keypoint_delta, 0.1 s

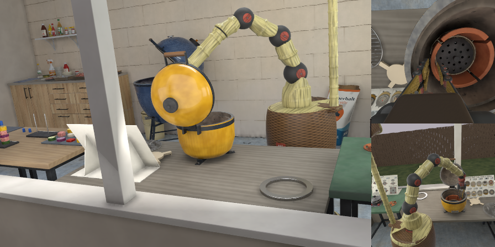R -31 502 1926, 0 100 0, 90 0 -44, 24. Base. Camera 671, -3 25 97, 99 11 0

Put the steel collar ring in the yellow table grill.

R509467489501500499501500501
